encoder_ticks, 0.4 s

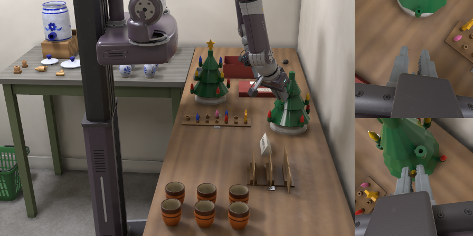R joints 6 39 48 81 -65 -30 19, 511 -133 147, 44 41 -80, 69 -73 0, 11. L joints 7 57 29 84 -89 -38 16, 486 103 117, 22 -60 -77, -94 -35 0, 20. Torso joints 913. Base. Camera 152 -1692 805, 0 91 -42, 100 -1 -3
2115,2492,2593,2965,1311,1704,2261,11,2131,2698,2373,3004,1030,1610,2235,20,913,0,0,2048

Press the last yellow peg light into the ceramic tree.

2113,2518,2602,2940,1327,1700,2243,0,2131,2698,2373,3004,1030,1610,2235,20,913,0,0,2048
